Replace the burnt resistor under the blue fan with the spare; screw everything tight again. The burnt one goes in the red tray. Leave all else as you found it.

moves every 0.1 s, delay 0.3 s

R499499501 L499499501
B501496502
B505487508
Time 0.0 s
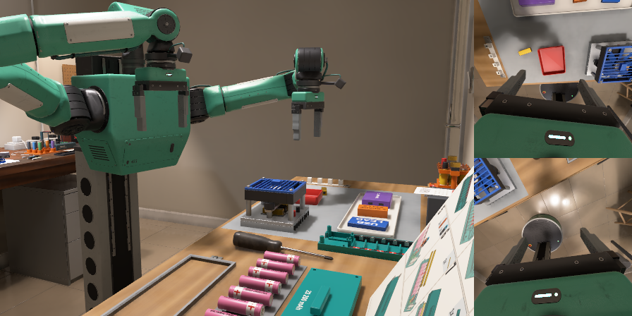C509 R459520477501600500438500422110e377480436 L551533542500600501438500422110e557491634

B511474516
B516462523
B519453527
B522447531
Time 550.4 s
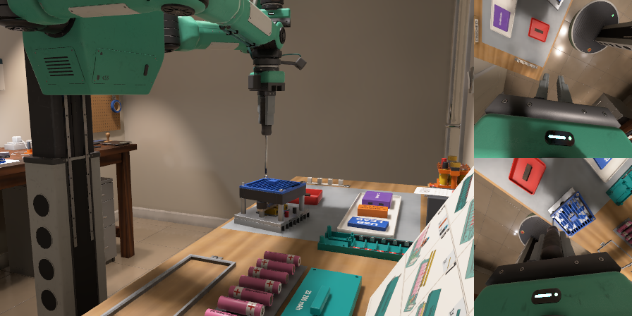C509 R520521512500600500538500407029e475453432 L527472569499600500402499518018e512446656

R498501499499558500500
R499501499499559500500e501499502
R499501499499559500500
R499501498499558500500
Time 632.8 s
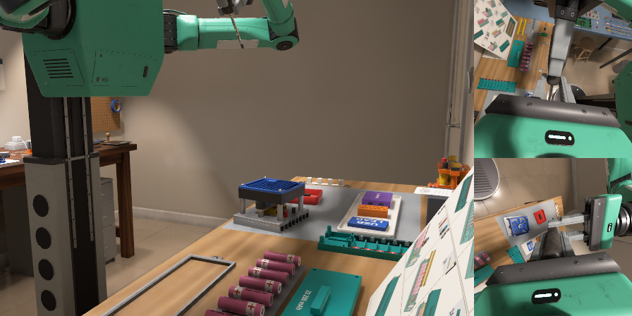C509 R496450483530571563532430564029e431461387 L495456487468570437410499545026e538449605

hold
R497496497
R494488490
R489478482
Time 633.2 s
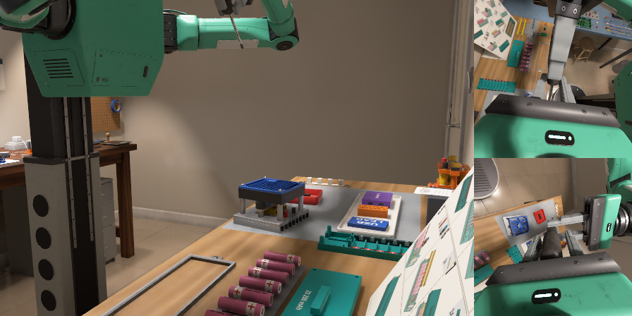C509 R496450484531571563531430564050e431461387 L495456487467570437411499545026e538449605

R486470474
R479472468
R471482465
R465493465
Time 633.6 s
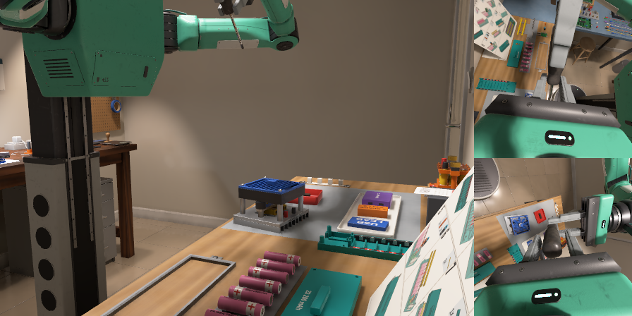C509 R493443478531571563531429564050e427457384 L495456487467570437411499545026e538449605

R462503468
R465508473
R472507479
R483504487
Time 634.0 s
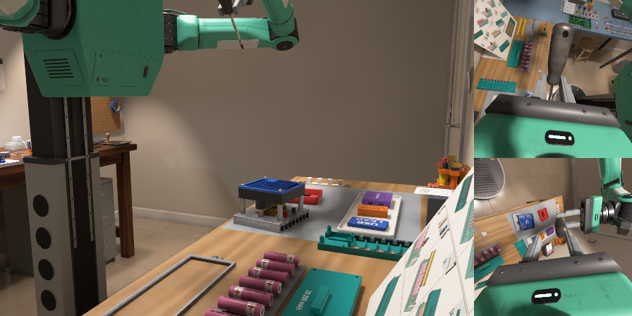C509 R481437462531571563531429563050e408458378 L495456487467570437411499545026e538449605

R493502496
R499500501
hold
hold
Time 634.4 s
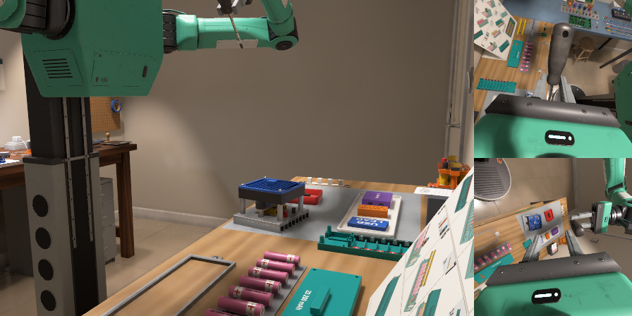C509 R470440454531571563531429563050e396459376 L494456487467570437411499545026e538449605

hold
hold
R499499503
hold
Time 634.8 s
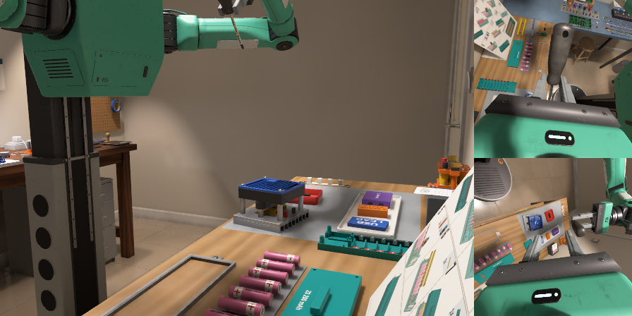C509 R471440454531571563531429564050e396459376 L495456487467570437411499545026e538449605

hold
hold
hold
L501516494503507498500
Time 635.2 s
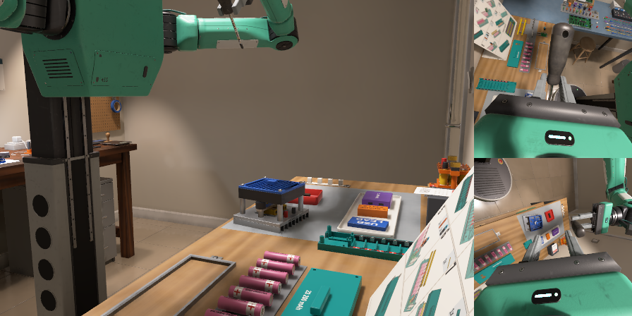C509 R470440454531571563531429564050e396459376 L495456487467570437411499545026e538449605

L505534487506515496500
L508546481508520494500
L510551478508523492500e502518458
L509553477508525491500e500516454
